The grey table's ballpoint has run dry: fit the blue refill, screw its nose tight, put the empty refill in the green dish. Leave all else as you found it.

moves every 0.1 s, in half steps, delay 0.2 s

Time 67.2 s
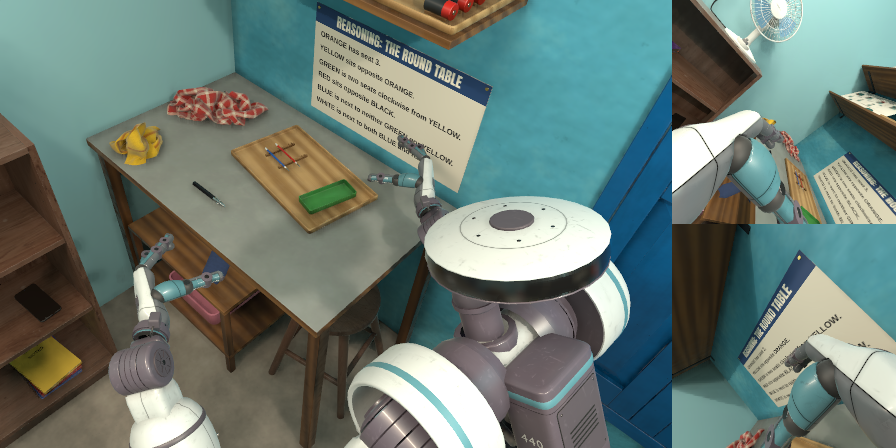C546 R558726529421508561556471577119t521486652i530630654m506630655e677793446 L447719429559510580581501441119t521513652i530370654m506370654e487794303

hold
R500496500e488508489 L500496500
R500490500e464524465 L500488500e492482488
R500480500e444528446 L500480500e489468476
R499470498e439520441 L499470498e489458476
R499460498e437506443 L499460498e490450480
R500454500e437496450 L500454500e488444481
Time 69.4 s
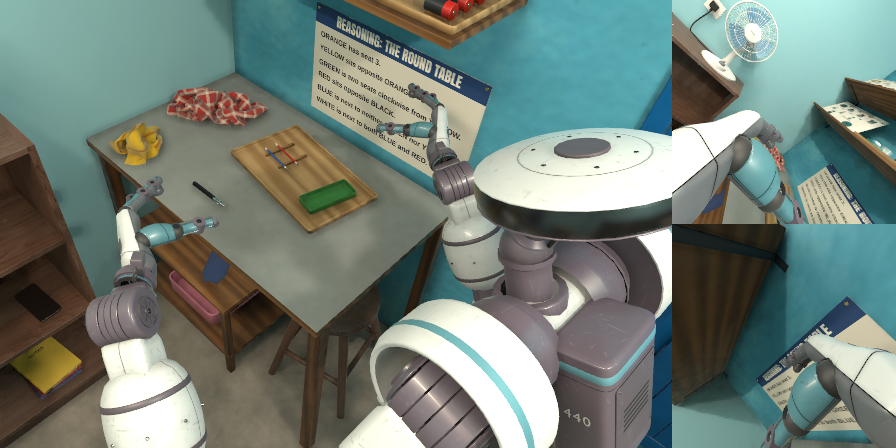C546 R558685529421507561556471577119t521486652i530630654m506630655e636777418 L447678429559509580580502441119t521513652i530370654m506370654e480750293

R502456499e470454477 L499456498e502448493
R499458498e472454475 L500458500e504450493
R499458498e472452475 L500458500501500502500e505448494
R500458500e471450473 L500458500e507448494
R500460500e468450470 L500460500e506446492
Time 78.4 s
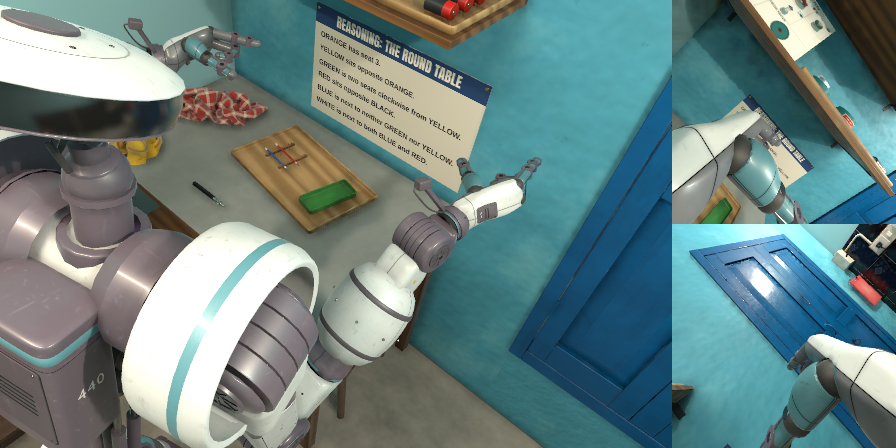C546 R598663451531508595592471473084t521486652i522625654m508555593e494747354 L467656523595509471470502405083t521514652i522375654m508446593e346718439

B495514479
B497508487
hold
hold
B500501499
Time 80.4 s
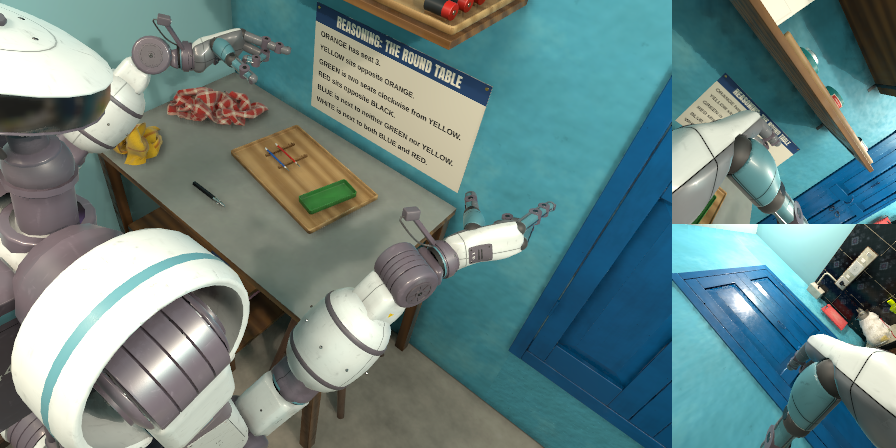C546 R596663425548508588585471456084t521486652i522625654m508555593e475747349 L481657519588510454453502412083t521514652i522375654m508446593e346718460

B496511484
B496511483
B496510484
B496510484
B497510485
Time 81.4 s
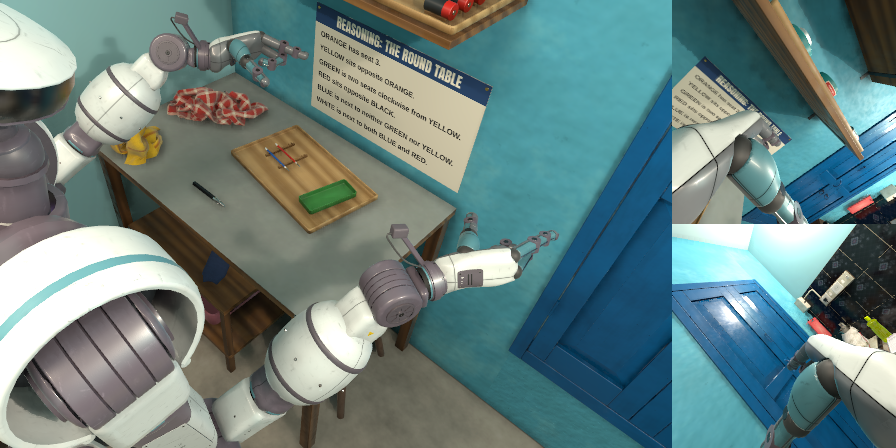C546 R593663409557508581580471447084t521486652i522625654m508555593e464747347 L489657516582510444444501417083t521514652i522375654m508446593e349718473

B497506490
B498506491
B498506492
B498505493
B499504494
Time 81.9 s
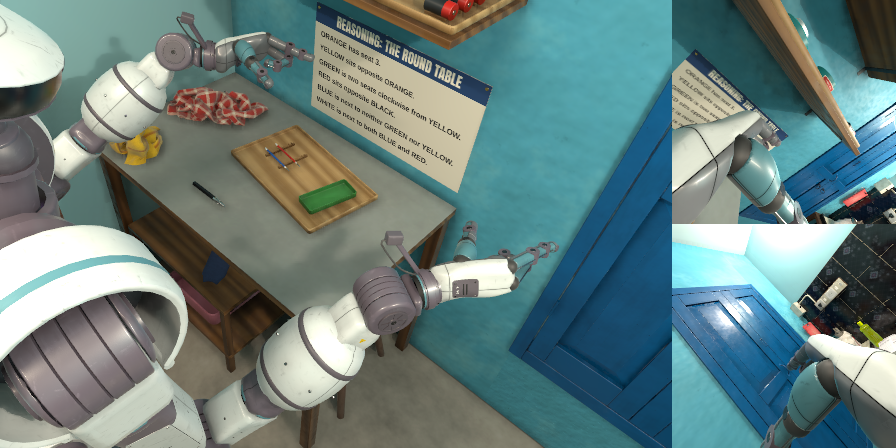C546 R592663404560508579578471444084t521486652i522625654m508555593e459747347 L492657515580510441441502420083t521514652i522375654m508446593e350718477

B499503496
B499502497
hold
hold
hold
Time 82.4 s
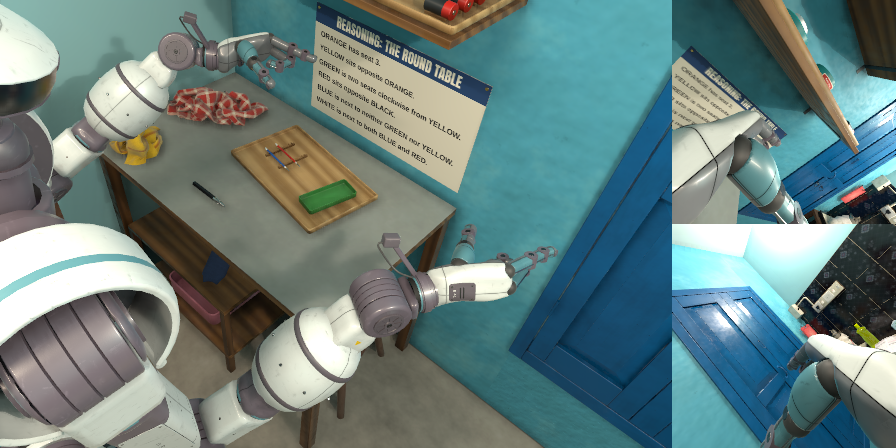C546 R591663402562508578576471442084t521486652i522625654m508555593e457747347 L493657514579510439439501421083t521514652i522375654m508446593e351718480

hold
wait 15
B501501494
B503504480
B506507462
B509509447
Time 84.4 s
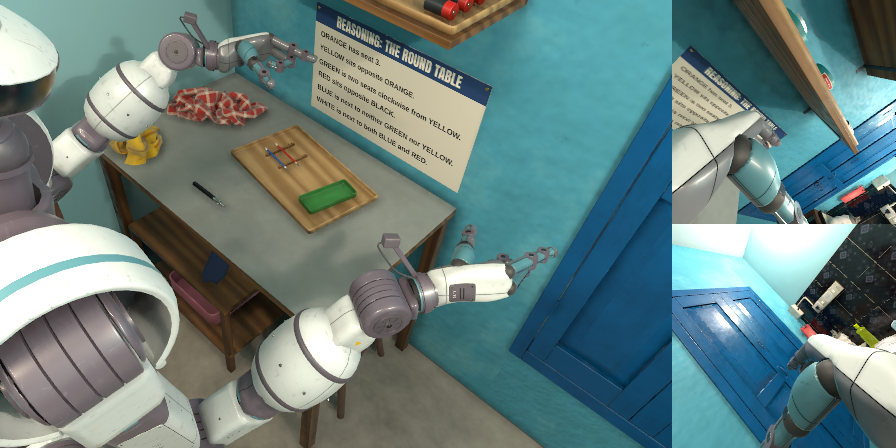C546 R591663401562508578576471442084t521486652i522625654m508555593e457747347 L493657514579510439439502421083t521514652i522375654m508446593e351718480

B511511438
B512511437
B510510443
B507508457
B504505474
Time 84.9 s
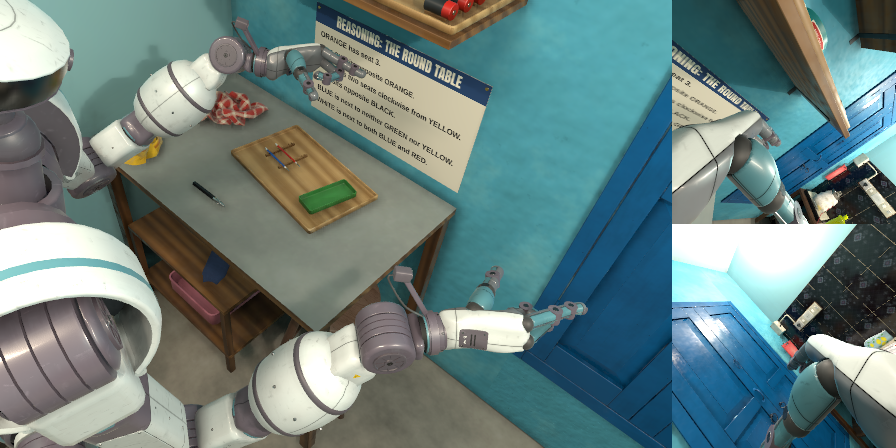C546 R596663373576508565564471429084t521486652i522625654m508554593e455747345 L521657502566510425425501434083t521514652i522375654m508446593e375718495

B501503490
B497505495
B492512490
B488520482
B485526476
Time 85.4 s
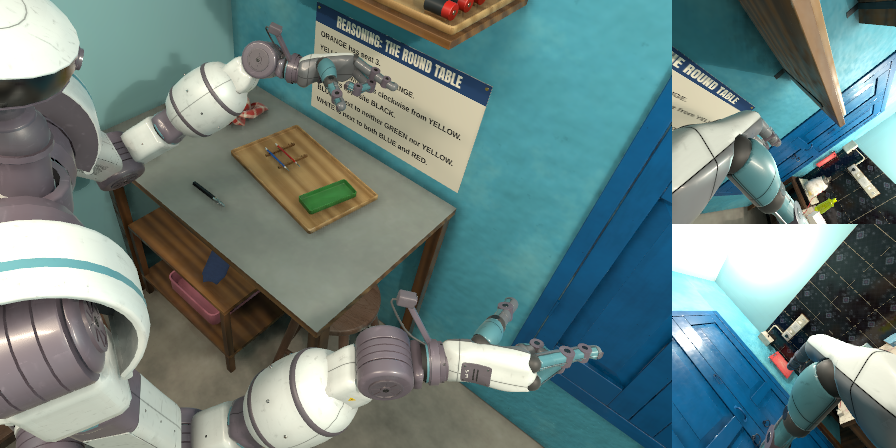C546 R596664359581508558557471423084t521486652i522625654m508554593e452747344 L534657494559510420419501441083t521514652i522375654m508446593e387718501

B483531472
B482534469
B481535468
B481535468
B481534469
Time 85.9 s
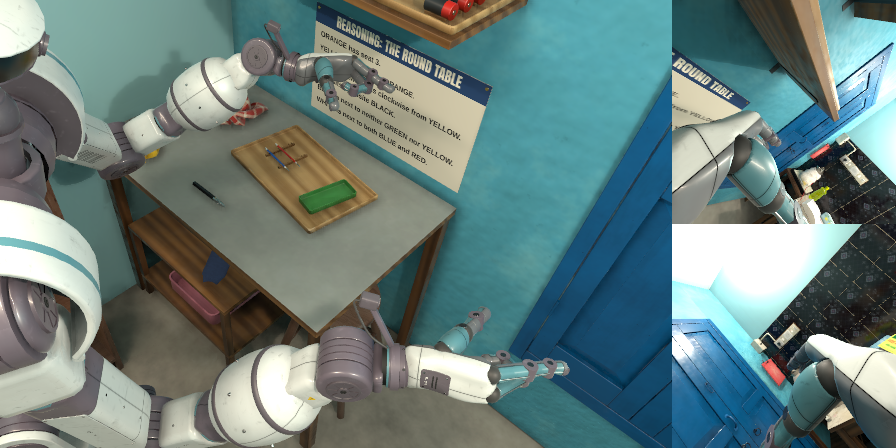C546 R581663353586508550550471419084t521486652i522625654m508554593e437747350 L531657493552510415414502448083t521514652i522375654m508446593e386718512

B483531472
B485526476
B488520481
B492514487
B496507493
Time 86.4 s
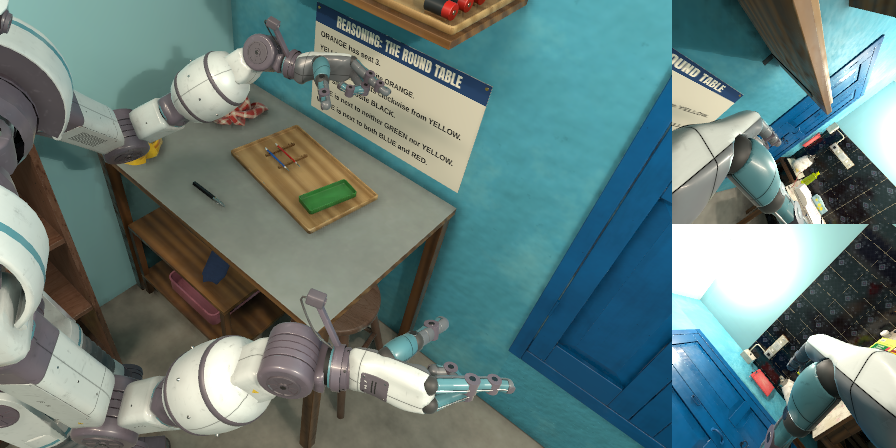C546 R562663347591508541541471414084t521486652i522625654m508554593e419747359 L527656492542509410409502458083t521514652i522375654m508446593e386718526

hold
hold
hold
hold
hold
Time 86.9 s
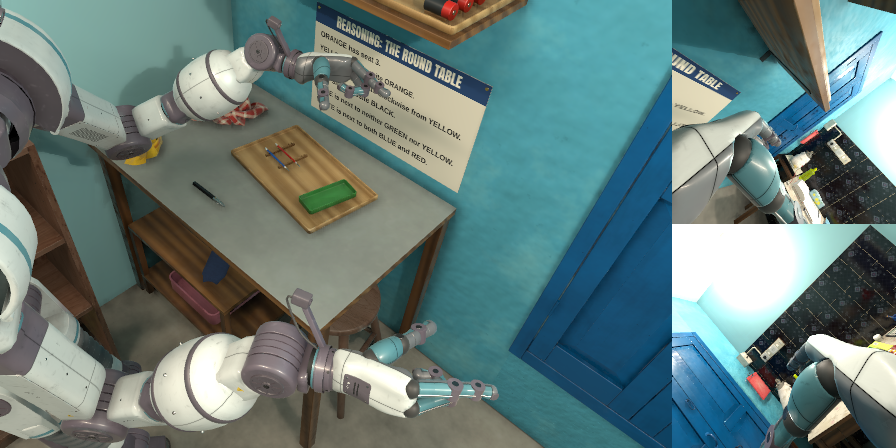C546 R559663345592508538539471413084t521486652i522625654m508554593e416746361 L527657491540510409408502460083t521514652i522375654m508446593e386718529

hold
hold
hold
L489512505512498507500t500498501i499503501
L475524514527498513500t500495501i499506500
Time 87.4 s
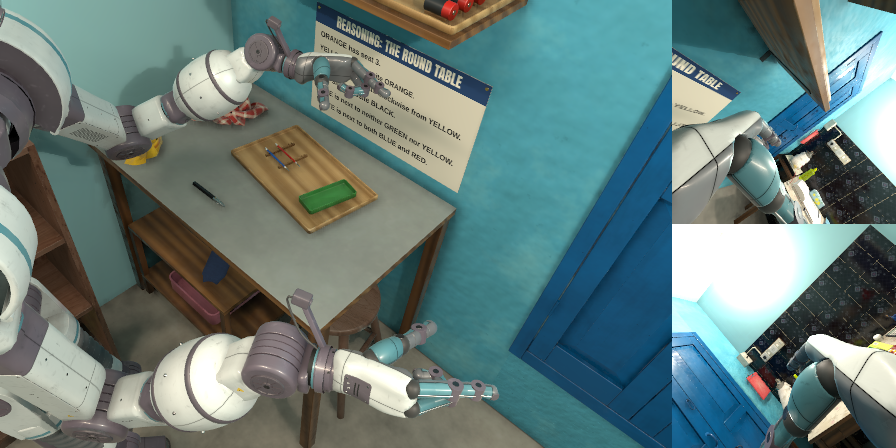C546 R559663345592508538539471413084t521486652i522625654m508554593e416747361 L527657491540509409408502460083t521514652i522375654m508446593e386718529

L463536523541496517500t500491501i500509500
L455546526550496521500t500489501i500509499
L454550526554494526500t500488501
L453552524556494527500i500505499
L455554524556496527500t500496498i500507500
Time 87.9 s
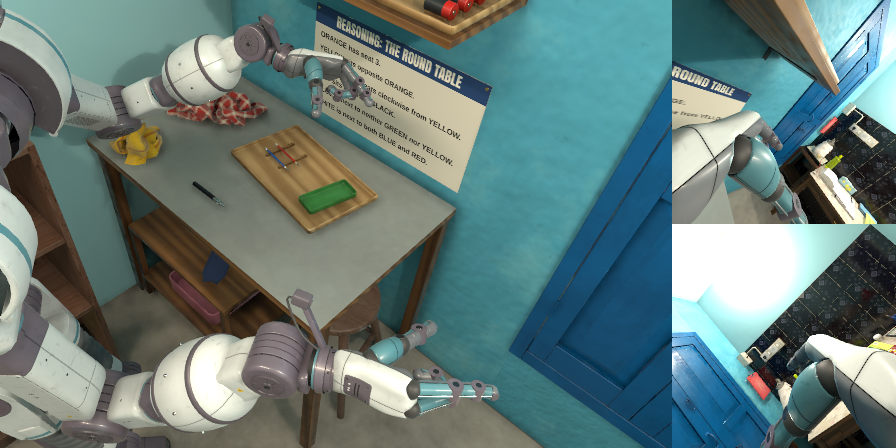C546 R559663345592508539539471413084t521486652i522625654m508554593e415747361 L520665495540537416409502458069t522506654i522386655m508446593e377708540

L455554524557496529500t500494499i500510496
L455554524555494530500t500492500i501511491
L455556524555494530500t500491498i502510485
L450562523555494530500t501490492i503509484
L447566524553494530500t501489485i502509490
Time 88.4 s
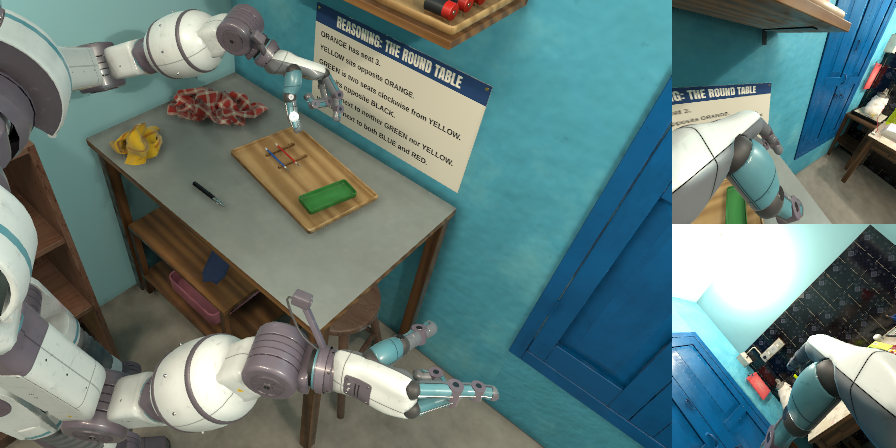C546 R559663345592508538539471413084t521486652i522625654m508554593e416746361 L508682503528581448411501454050t522493653i522399650m508446593e369686555

L442570523546492528500t502490482i502509496
L438572524538490524500t501492487i501506499
L436576523528490519500t501492494i501505500
L433576522521490515500t500491498i500503500
L431576520514488511500t500501502i500502500
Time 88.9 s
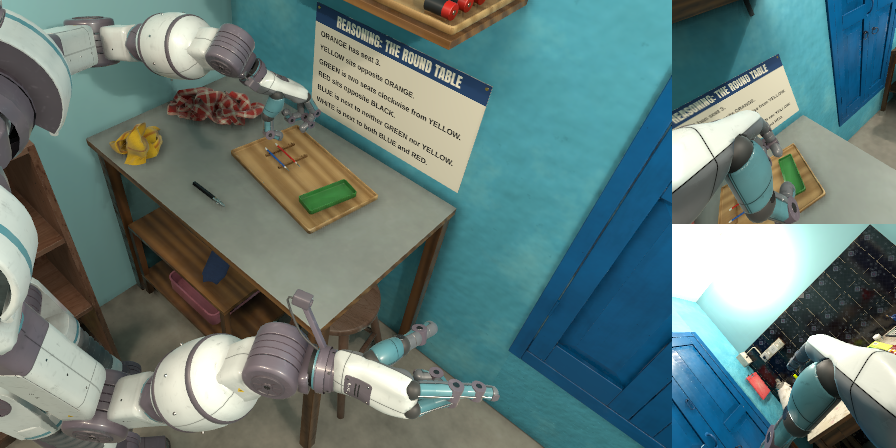C546 R559663345592508538539471413084t521486652i522625654m508554593e416747361 L492700511508599489415501448026t524476635i525414635m508446593e367673561

L431572520509486508500t500497499i501507497m500500497
L432570518504488505500t500500499i500501500m500500501e457404523
L432568518501488502500t500495499m500500501e476358530
L433568520500486500500t500497499i500501500m500500501e494344529
L430572519498486501500t501491498i501508497m500500497e510366518
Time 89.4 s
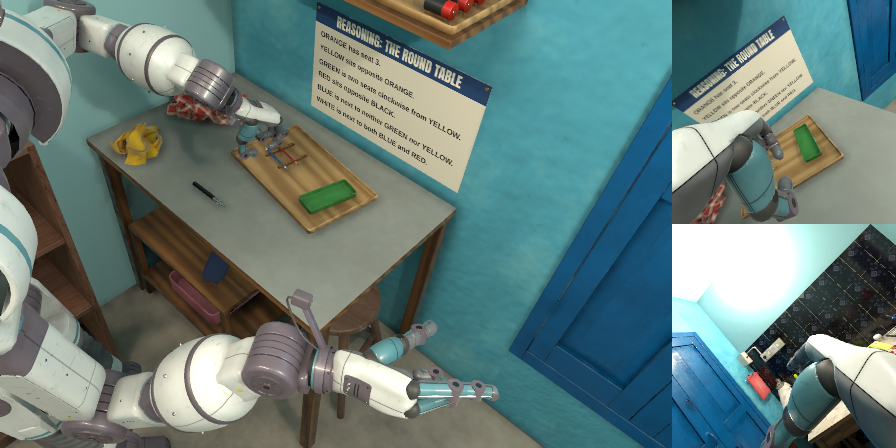C546 R559663345592508539539471413084t521486652i522625654m508554593e416747361 L474720517500600501421501439017t524470633i526420634m508446591e355661564

L430572523498488501500t500499500i500499500m501500500
L428574525498488501500t500500501m500500501
L430574531498488501500
L431572535498490501500
L439564539
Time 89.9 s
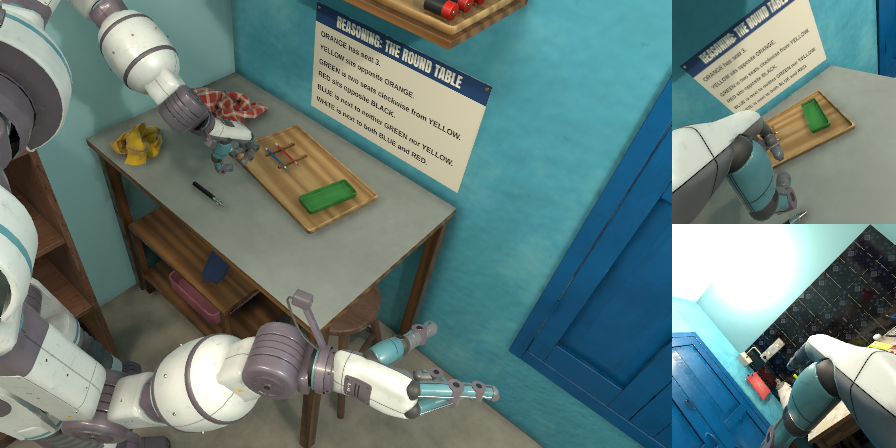C546 R559663345592508538539471413084t521486652i522625654m508554593e416747361 L455739523500600501429501430012t524465633i526419634m509446592e357628568

L447556541501498502500
L460544535
L472532525
L486516515
L493506506
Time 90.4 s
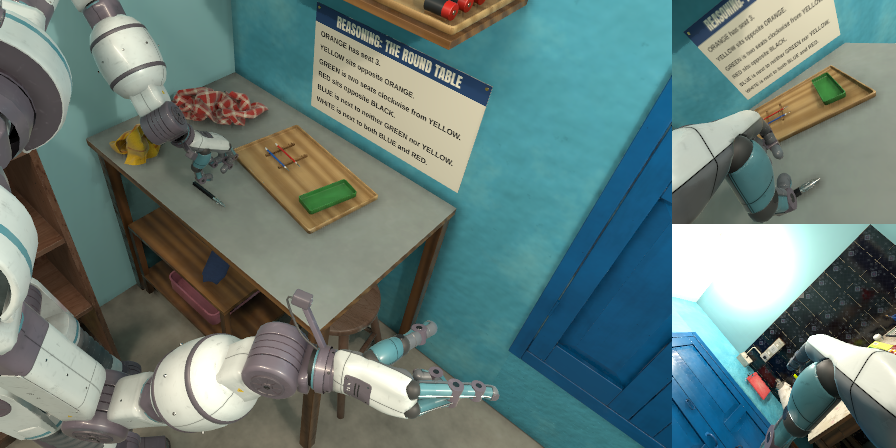C546 R559663345592508538539471413084t521486652i522625654m508554593e416747361 L440755533500600500432500426014t524466633i526417635m508446593e359620568

hold
hold
L498518499
L493540498500498500500
L491556498
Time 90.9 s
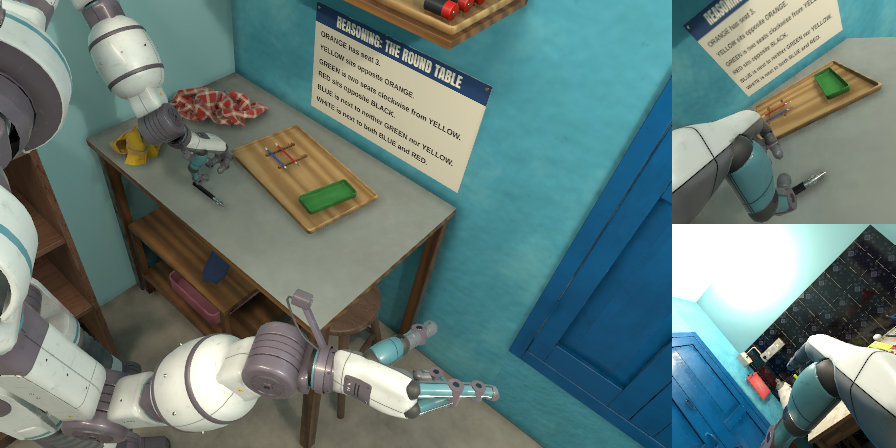C546 R559663345592508538539471413084t521486652i522625654m508554593e416747361 L438757535500600500433500426014t524466633i526417635m508446593e359620568

L493560498
L495554497
L498544499
L499532502
L500522500
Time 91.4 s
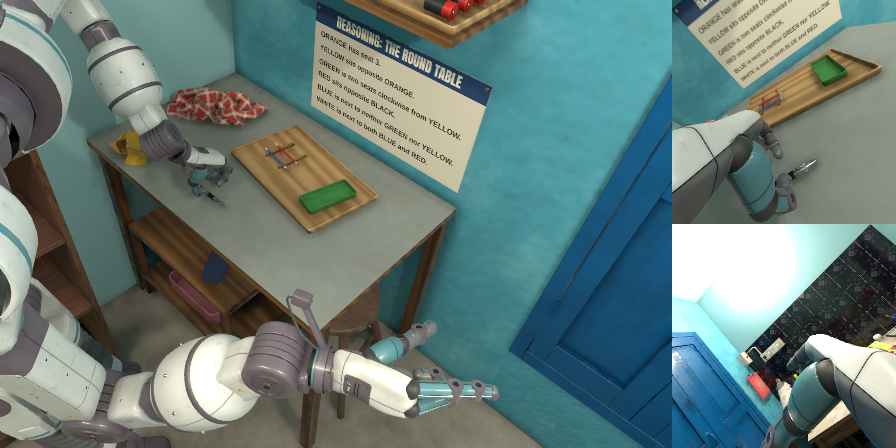C546 R559663345592508538539471413084t521486652i522625654m508554593e416747361 L436770534499600500433499426014t524466633i526417635m508446593e353637568

L500512500
hold
hold
hold
L500502500
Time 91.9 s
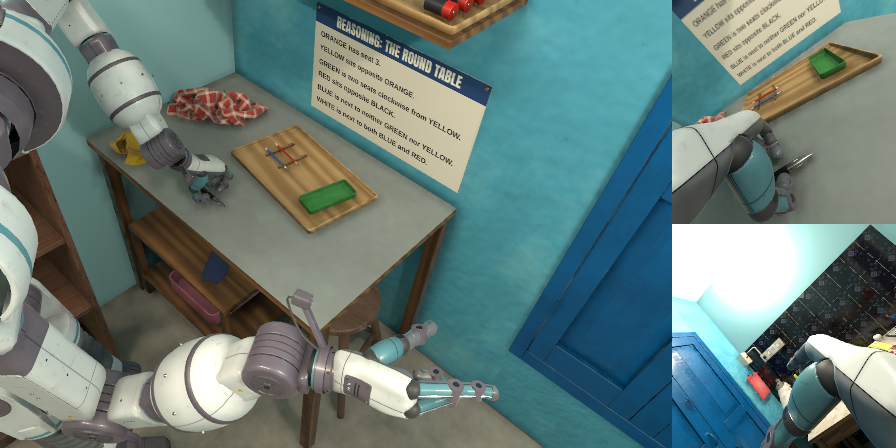C546 R559663345592508538539471413084t521486652i522625654m508554593e416747361 L436775534500600500433500426014t524466633i526417635m508446593e350643567

L500504500
L500506500
L500506500
L500508500
L500508500
L500506500
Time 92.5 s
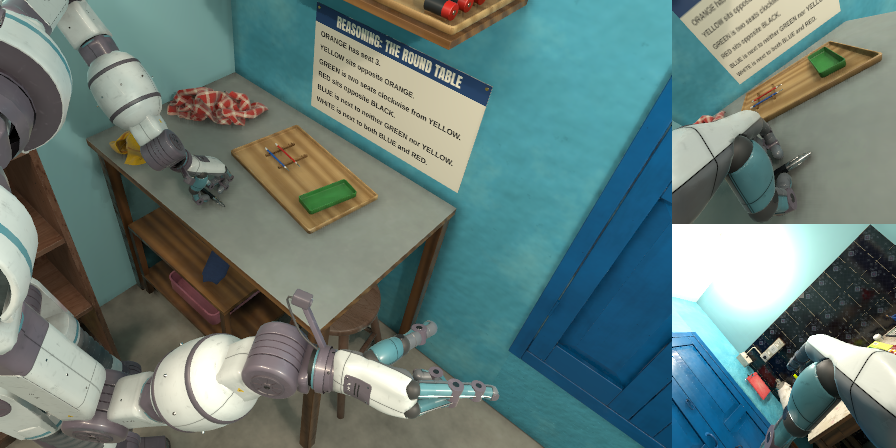C546 R559663345592508538539471413084t521486652i522625654m508554593e416747361 L436777534500600500433500426014t524466633i526417635m508446593e350644566

L500506500
L500508500
L500508500
L500500500
Li500500501
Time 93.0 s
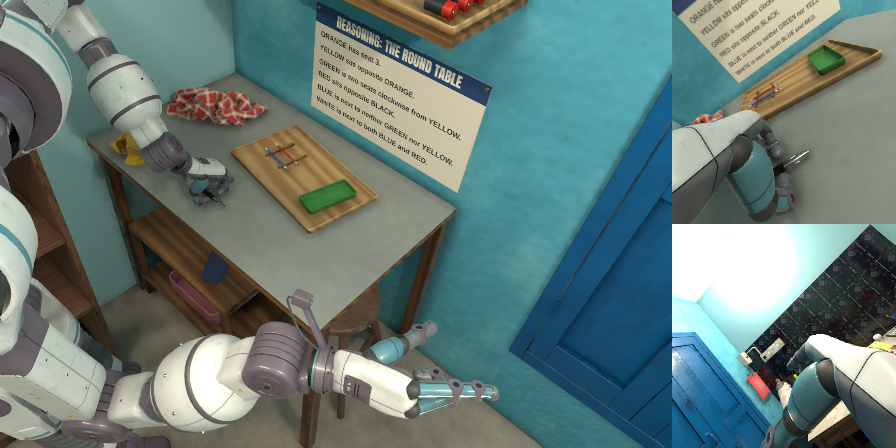C546 R559663345592508538539471413084t521486652i522625654m508554593e416747361 L436778534500600500433500426014t524466633i526418634m508446593e349647566

Li500500501
hold
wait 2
L500500500t500498500i500501501
L500498500t500495500i500505501
Li500505500
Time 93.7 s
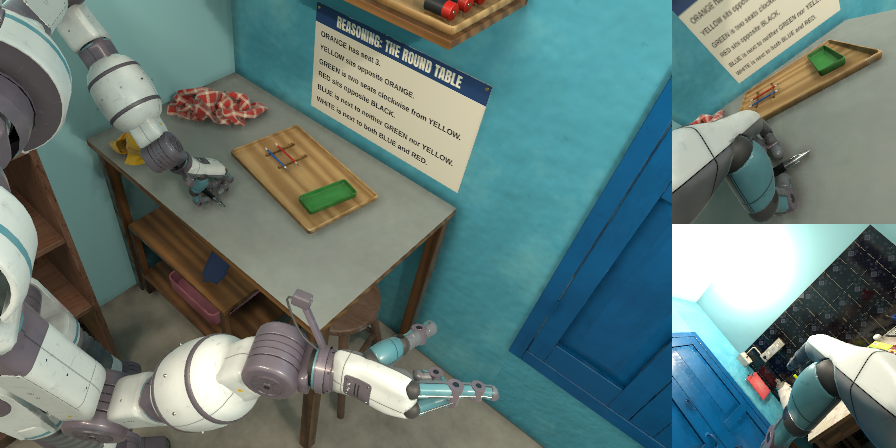C546 R559663345592508538539471413084t521486652i522625654m508554593e416747361 L436778534500600500433500426014t524466633i526418635m508446593e349646566

Li501506500
Lt500498500i501506500
Li501505500
Lt500498500i501506500
Lt500497500i501506500
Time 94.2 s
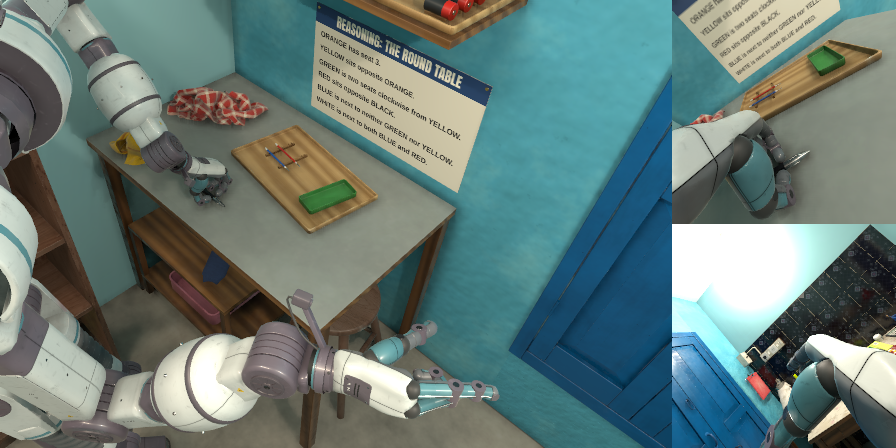C546 R559663345592508538539471413084t521486652i522625654m508554593e416747361 L436778534500600500433500426005t524461633i527426636m508446593e349646566

Lt500496500i500505500
Lt500499499i500501499
Lt500497498i500503497m500500498
Lm500500496
Lt501495498i501504498
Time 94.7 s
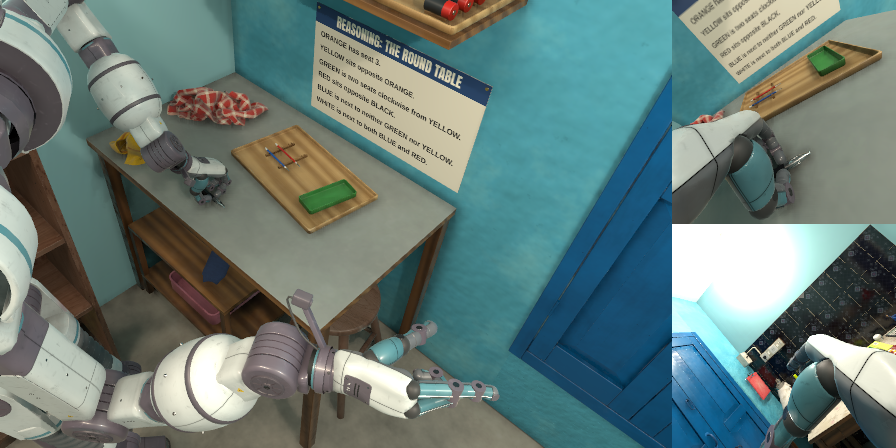C546 R559663345592508538539471413084t521486652i522625654m508554593e416747361 L436778534500600500433500426001t524460634i527430636m508446593e349646566

Lm500500496
R499500502t500501500i499498500 L500496500
R496506514502496499500t500505501i499494500e489504476 L500482500t500496499
R493514527502490499500t500508501i500492500e479508450 L502462499i500504499
R488524545504484499500t500510501i500493499e468512428 L503434497t500496499
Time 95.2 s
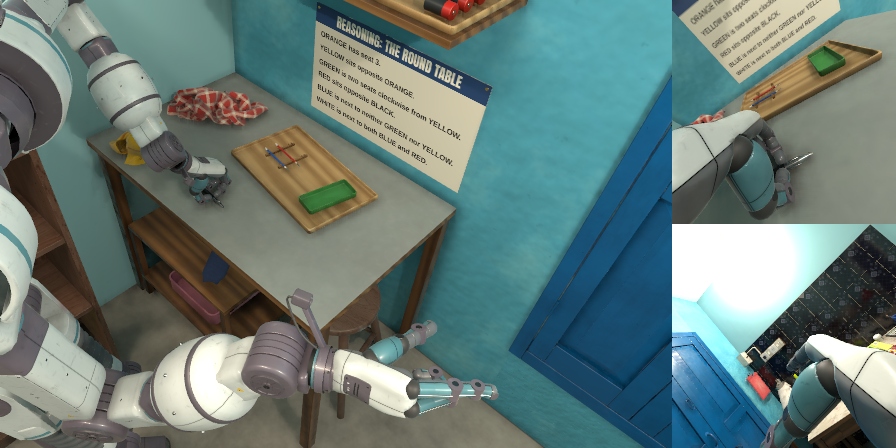C546 R559663345592508539539471413081t522487652i522622655m508554593e416747362 L436777534500600500433500426000t524458633i528431635m508446587e349646566

R485532561506480498500t500510500e462510413 L506412492i501505498
R482540578508476500500t500511500i500495499e459506395 L520398477t501494498i501506497
R479544590508470500500t500511500i500493500e463498384 L541396463
R476550597508468500500t500511500i500490496e472494379 L566410455498508501500t501493497i501508496m500500499
R475552597508468500500t500510497i501489491e484490388 L585426456498518499500
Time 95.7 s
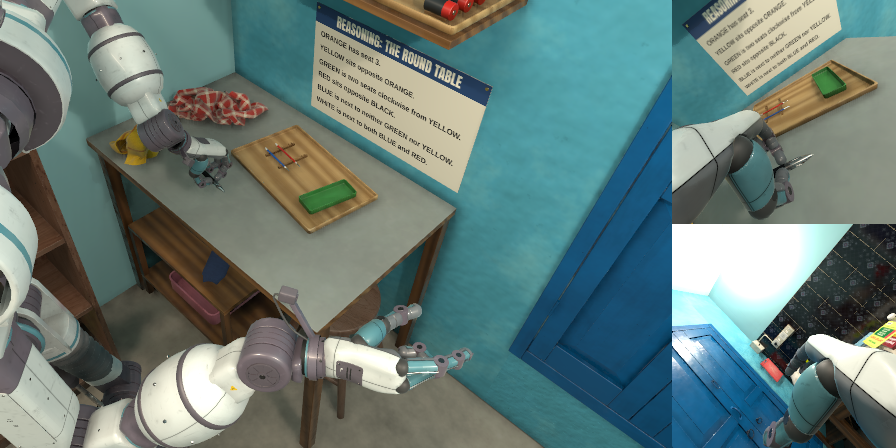C546 R554671362584505553553475419060t522503653i522611655m508554593e408749344 L439756531500600500433500426000t524458633i527431636m508446587e357626568

R475550599509466502500t501510490i502490485e489490420 L600438464494528495500
R476548601509466502500t502511483i503491484e491492455 L609442472494534493500t501491496i502509495m500500499
R478548600507468502500t502509483i502491489e495494470 L613444479492540494500
R478550600507468502500t501507489i502491495e500494473 L614450483490542495500t501490496i502510494m500500498
R477546599509468502500t500508496i501491500e509494474 L614450483485540492500e495604489
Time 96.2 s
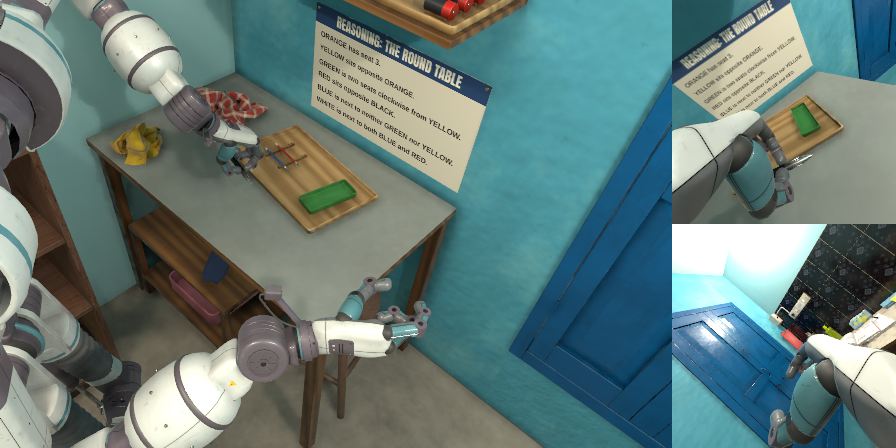C546 R547684389566500575573481435033t524521640i524593637m508554593e402747324 L464738521502600497419500442000t524458633i527431636m508446586e356630568

R478548596509468502500t500510499i501495500e516494476 L611454480478538490500t501489496i502511494
R480550596507468504500t500500501i500499500 L609456474466536485500
R481548597507468504500t501502499i501495498m500500498 L607458468451532483500t502488495i503513493m500499499
R478548600507468504500t500499499i500499500m500500501 L591464463439522483500
R478548600507468504500t500504499m500500501 L574472461430514483500t502488494i502514491m500500498
